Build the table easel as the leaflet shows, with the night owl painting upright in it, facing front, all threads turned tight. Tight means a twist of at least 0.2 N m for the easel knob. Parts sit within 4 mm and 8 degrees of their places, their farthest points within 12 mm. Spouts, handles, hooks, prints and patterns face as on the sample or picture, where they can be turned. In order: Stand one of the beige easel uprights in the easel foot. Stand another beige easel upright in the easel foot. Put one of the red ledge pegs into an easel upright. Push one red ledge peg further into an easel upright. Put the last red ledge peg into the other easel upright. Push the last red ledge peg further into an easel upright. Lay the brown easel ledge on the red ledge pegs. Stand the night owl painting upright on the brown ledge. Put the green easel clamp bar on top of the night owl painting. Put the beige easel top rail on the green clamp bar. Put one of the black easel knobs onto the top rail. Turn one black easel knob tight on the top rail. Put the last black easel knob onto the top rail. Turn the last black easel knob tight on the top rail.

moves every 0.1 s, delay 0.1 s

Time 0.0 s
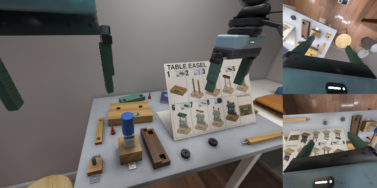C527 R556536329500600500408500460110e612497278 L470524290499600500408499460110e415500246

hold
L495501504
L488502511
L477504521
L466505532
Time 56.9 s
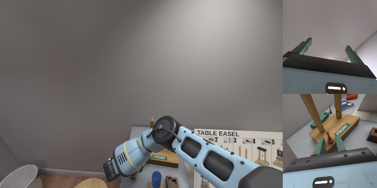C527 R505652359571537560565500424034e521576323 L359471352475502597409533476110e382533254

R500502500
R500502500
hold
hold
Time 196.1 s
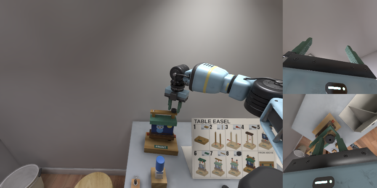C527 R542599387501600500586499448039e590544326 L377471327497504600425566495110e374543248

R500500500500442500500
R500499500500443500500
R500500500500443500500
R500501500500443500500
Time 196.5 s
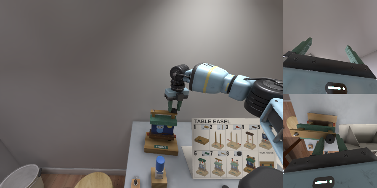C527 R542599387501600500595499530039e590544326 L377471327497504600425566495110e374543248

R500501500500443500500e500499500
R500500500500442500500
R500499500500442500500
R500500500500443500500
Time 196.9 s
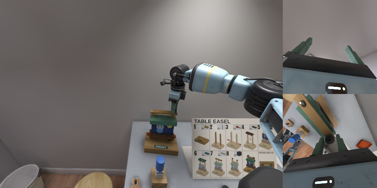C527 R542599387501600500539500592039e590545326 L377471327497504600425566495110e374543248

R500500501500443500500
R500500500500443500500
R500501500500443500500e500499499
R500500500500443500500
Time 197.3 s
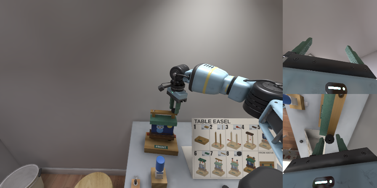C527 R542599387501600500457500590039e590546326 L377471327497504600425566495110e374543248

R500499500500443500500
R500502500500443500500
R500500500500443500500
R501500500500445500500
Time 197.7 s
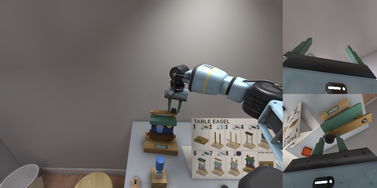C527 R542600387500600500404500528039e590547326 L377472327497504600425566495110e374543248

R500500500500459500500e500498500
R500500500500476500461
R500500500500489500500
R500500500
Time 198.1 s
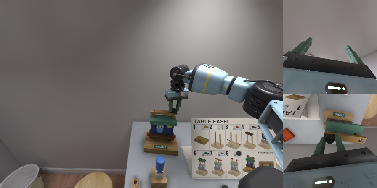C527 R542599387500600500403500476029e590546326 L377471327497504600425566495110e374543248

hold
hold
hold
R500501500500524500500
R500501500500548500500
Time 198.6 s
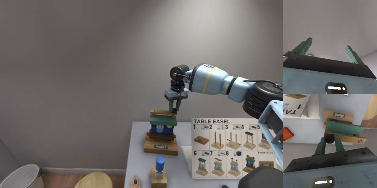C527 R542599387500600500402500479028e590546326 L377471327497504600425566495110e374543248

R500501500500558500500
R500501500500558500500
R500501500499559500500e499497500
R500501500499559500500
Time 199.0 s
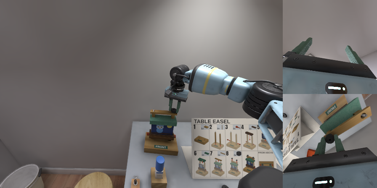C527 R542599387501600500419500559028e590547326 L377471327497504600425566495110e374543248

R500501500500558500500
R500501500500558500500
R500501500500559500500
R500501500500559500500e500497500
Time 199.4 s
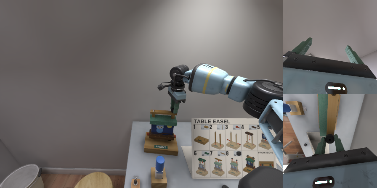C527 R542599387501600500493500600028e590546326 L377471327497504600425566495110e374543248

R500501500500558501500
R500501500500558501500
R500501500500558500500
R500502500500559500500
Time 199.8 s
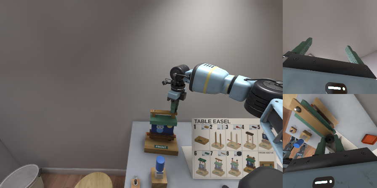C527 R543599387501600500571499570028e590545326 L377471327497504600425566495110e374543248

R500502501500559501500e499497500
R500502501500559501500
R500502501500558500500
R500502500500558500500
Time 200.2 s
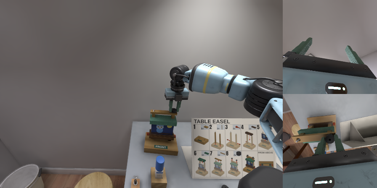C527 R542600387501600500600499490028e590544326 L377471327497504600425566495110e374543249

R500502500500559500500
R500502500500559500500
R500502501500559500500e500496499
R500502501500558500500
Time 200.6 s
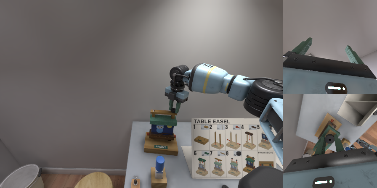C527 R542600387501600500556499417028e590544326 L377471327497504600425566495110e374543248

R500502500500558500500
R500502500500559500500
R500502500500559500500
R500502501500554500500
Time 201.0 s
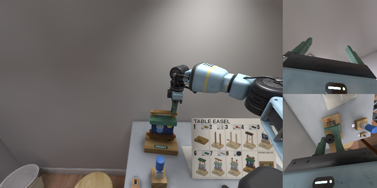C527 R542600387501600500474500403028e590543326 L377471327497504600425566495110e374543248

R500502500500535500500
hold
R501502500500502500500
hold
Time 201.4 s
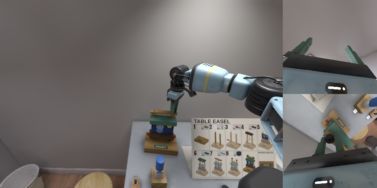C527 R542600387501600500437500423028e590543326 L377471327497504600425566495110e374543248

R500502501500500500511
R500501501
R500500500500495500500
R500498500500476500500e500497500
R500499500500455500500
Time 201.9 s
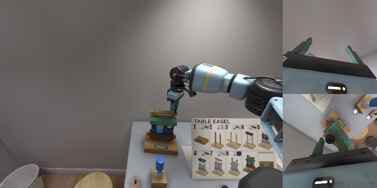C527 R542600387501600500438500421039e590543326 L377471327497504600425566495110e374543248

R500500500500445500500
R500500500500443500500
R500500500500443500500
R500501500500442500500e500500499
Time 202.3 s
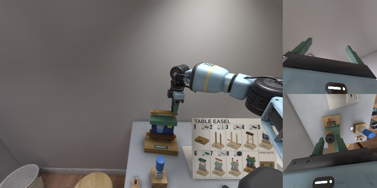C527 R542599387501600500508500400039e590543326 L377471327497504600425566495110e374542248

R500500500501442500500
R500500500501442500500
R500501500500443500500
R500500501500444500500
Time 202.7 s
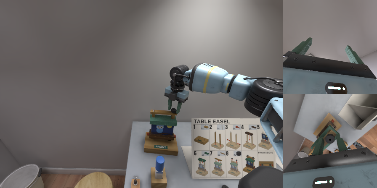C527 R542600387501600500581500441039e590544326 L377471327497504600425566495110e374543248

R500500500500443500500
R500500500500443500500e500499500
R500500500500443500500
R500500500500443500500
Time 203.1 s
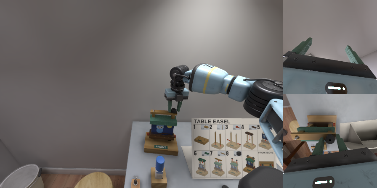C527 R542600387501600500598500521039e590545326 L377471327497504600425566495110e374543248

R500500500500443500500
R500500500500442500500
R500500500500443500500e500499500
R501501500500443500500
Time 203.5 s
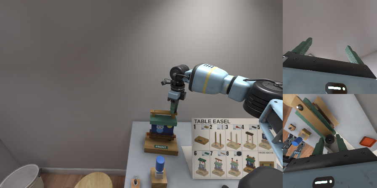C527 R542599387501600500549500587039e590546326 L377471327497504600425566495110e374543248

R500500500500442500500
R500500500500442500500
R500500500500443500500
R500500500500443500500e500499499
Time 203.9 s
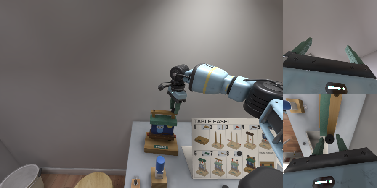C527 R542599387501600500466500594039e590546326 L377471327497504600425566495110e374543248

R500500500500443500500
R500500500500443500500
R500502500500443500500
R500500500500445500500
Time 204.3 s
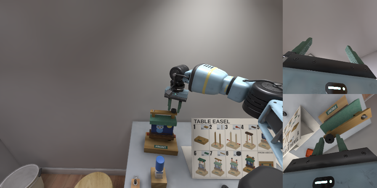C527 R542600387501600500407501538039e590547327 L377471327497504600425566495110e374543248

R500500500500459500500
R500500500500475500460
R500500500500488500500
hold
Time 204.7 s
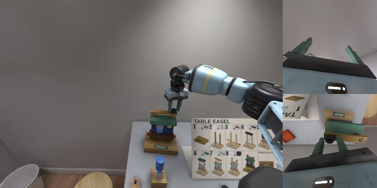C527 R542600387500600500403500477038e590547327 L377471327497504600425566495110e374543248

hold
hold
hold
R500501500500525500500e500496500
R500501500500549500500
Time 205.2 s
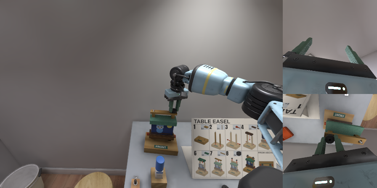C527 R542600387500600500403500474028e590547327 L377471327497504600425566495110e374543248

R500501500500557500500
R500501500500558500500
R500502500500559500500
R500502500500559500500
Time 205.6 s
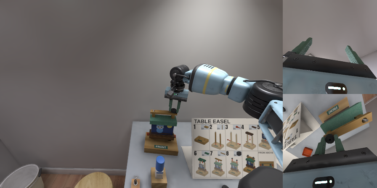C527 R542600387501600500413500549028e590546326 L377471327497504600425566495110e374543248

R500502500500559500500e500497500
R500502500500558500500
R500502500499559500500
R500502500499559500500
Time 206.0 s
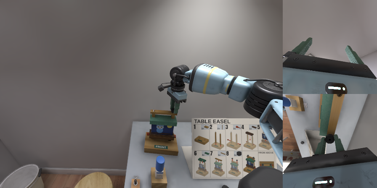C527 R542599387501600500482500598028e590545326 L377471327497504600425566495110e374543248

R500502500500558500500
R500502500500559500500e500497499
R500502500500559501500
R500502500500559501500
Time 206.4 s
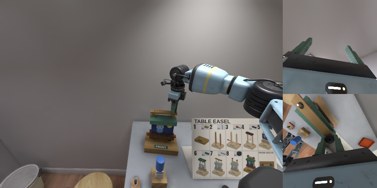C527 R542600387501600500564499577028e590545326 L377471327497504600425566495110e374543248

R500502500500558500500
R500502501500558500500
R500502501500559501500e500497500
R500502500500559501500
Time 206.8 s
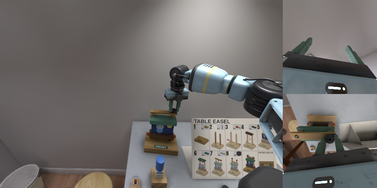C527 R542600387501600500600499501028e590545326 L377471327497504600425566495110e374543248

R500502500500559500500
R500502501500559500500
R500502501500558500500
R500502500500558500500
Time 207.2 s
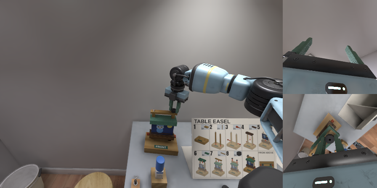C527 R542600387501600500565499424028e590544326 L377471327497504600425566495110e374543248

R500502500500559500500e500497499
R500502500500559500500
R500502500500559500500
R500502500500554500500
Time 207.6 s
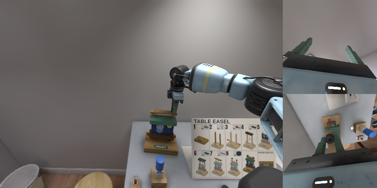C527 R542600387501600500484500401028e589543326 L377471327497503600425566495110e374543248

R500502500500534500500
R500502500500513500500
hold
hold
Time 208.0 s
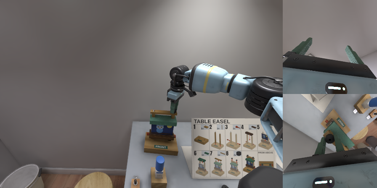C527 R542600387501600500437500423028e590543326 L377471327497504600425566495110e374543248

R500501501500499500511e499496500
R500500501500496500500
R500500500500476500500
R500499500500455500500
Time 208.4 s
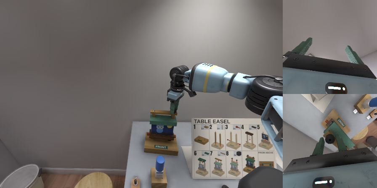C527 R542600387501600500438500422039e589542326 L377471327497504600425566495110e374543248

R500500500500445500500
R500500500500442500500
R500500500500442500500
R500500500500443500500e500500500
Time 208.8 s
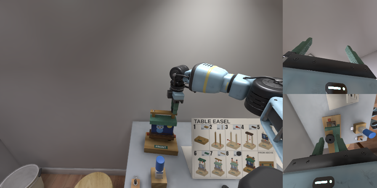C527 R542600387501600500507500400039e589543326 L377471327497504600425566495110e374543248

R500500500500443500500
R500500500500443500500
R500501500500442500500
R500501500500442500500
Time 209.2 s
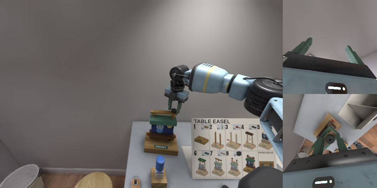C527 R542600387501600500580499440039e589544326 L377471327497504600425566495110e374543248

R500500500500443500500e500499500
R500500500500443500500
R500500500500443501500
R500501500500443500500
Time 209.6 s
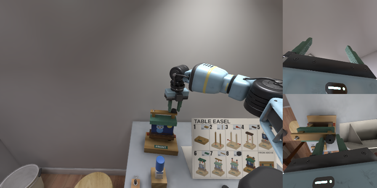C527 R542600387501600500598499521039e590544326 L377471327497504600425566495110e374543248

R500500500500442500500
R500500500500442500500e500499500
R501500500500443500500
R500500500500443500500
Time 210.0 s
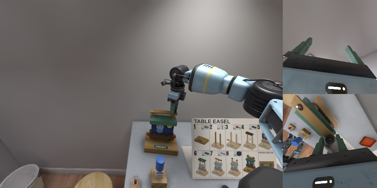C527 R542600387501600500549500587039e590545326 L377471327497504600425566495110e374543248

R500500500500443500500
R500500501500443500500
R500500500500444500500
R500500500500443500500e500499500
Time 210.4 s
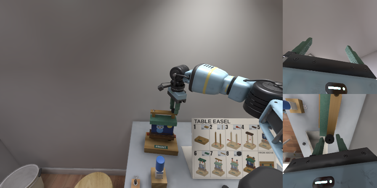C527 R542600387501600500467500594039e590546326 L377471327497504600425566495110e374543248

R500500500500443500500
R500500500500443500500
R500501500500443500500
R500500500500445500500
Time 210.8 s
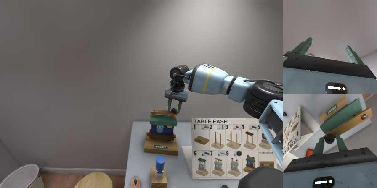C527 R542600387501600500407501538039e590546326 L377471327497504600425566495110e374543248

R500500500500459500500
R500500500500475500461e499497500
R500500500500489500500
hold
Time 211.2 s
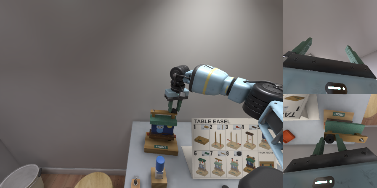C527 R542600387500600500403500478029e590547326 L377471327497504600425566495110e374543248

hold
R500500500500500500500
hold
hold
R500500500500524500500
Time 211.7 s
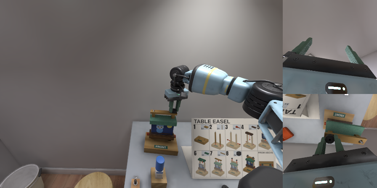C527 R542600387501600500403501475027e590546326 L377471327497504600425566495110e374543248

R500501500500548500500
R500501500500558500500
R500501500500559500500
R500501500500558500500
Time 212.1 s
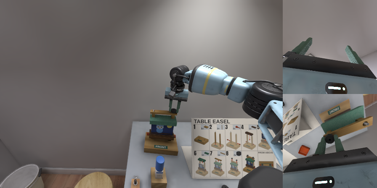C527 R542600387501600500408501540027e590547326 L377471327497504600425566495110e374543248

R500501500500559500500e500497500
R500501500500559500500
R500501500500558500500
R500501500500558500500
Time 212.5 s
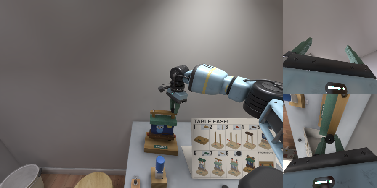C527 R542600387501600500472500596027e590546326 L377471327497504600425566495110e374543248

R500501500500558500500e500497500
R500501500500559500500
R500501500500559500500
R500501500500559500500
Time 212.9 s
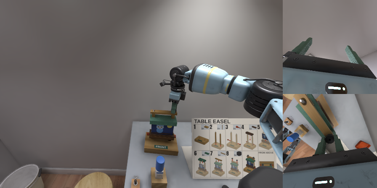C527 R542600387501600500555499584027e590545326 L377471327497504600425566495110e374543248

R500502501500558501500
R500502501500558500500e500497499
R500502500500559500500
R500502500500559500500
